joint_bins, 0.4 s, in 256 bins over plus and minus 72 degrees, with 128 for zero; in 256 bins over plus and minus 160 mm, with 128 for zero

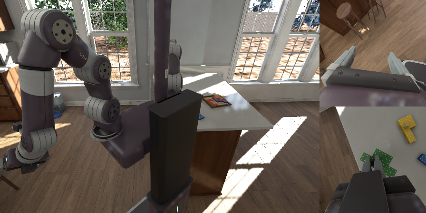R joints 42 35 43 97 11 -30 -1, 370 -496 118, 36 -45 -82, -79 -62 -1, 13. L joints 112 3 26 134 82 43 -10, 101 484 307, 58 37 -73, 8 -91 -40, 94. Torso joints 929. Base. Camera -482 401 769, 63 -59 -51, -68 -73 1

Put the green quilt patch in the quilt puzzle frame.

128 128 128 128 128 128 128 0 128 128 128 128 128 128 128 255 128 76 121 135
